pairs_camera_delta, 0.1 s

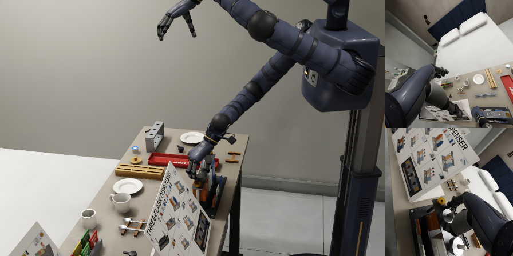R 31 185 1959, 2 89 45, -85 25 -46, 29, tips 15 26 124, 23 70 125, 7 69 124, -10 40 62, -21 40 56. L -52 -331 1801, 2 89 45, 99 -8 11, 96, tips 15 12 123, 21 -106 124, 4 -106 125, -13 -107 122, -28 -104 102. Base. Camera 1183, -2 -89 -45

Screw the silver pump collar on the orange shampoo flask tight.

R: position x=-1 y=+0 z=-1 rotation rx=+0.2 ry=+9.0 rz=+4.5 grip=-15 thumb thumb_x=+2 thumb_y=+15 thumb_z=-3 index index_x=-1 index_y=-7 index_z=-1 middle middle_x=-1 middle_y=-7 middle_z=-2 ring ring_x=+0 ring_y=+0 ring_z=-3 little little_x=+0 little_y=+0 little_z=-1 | L: position x=+0 y=+0 z=-1 rotation rx=+0.0 ry=+0.0 rz=+0.1 | base forward=+0 left=+0 turn_left=+0.0
